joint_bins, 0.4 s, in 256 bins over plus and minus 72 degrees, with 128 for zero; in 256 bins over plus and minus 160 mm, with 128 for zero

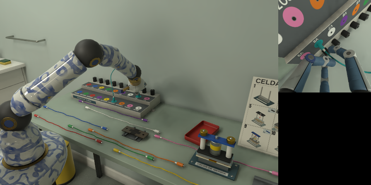R joints 46 51 42 89 15 18 -69, 711 -75 100, 63 36 -69, 60 34 72, 24, tips 0 21 120, 17 9 147, -17 10 147. Torso joints 537. Base. Camera -261 -752 626, 75 52 -41, 55 -83 -5

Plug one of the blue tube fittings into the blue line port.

100 99 98 135 126 140 167 42 128 128 128 128 128 128 128 128 128 128 128 128 128
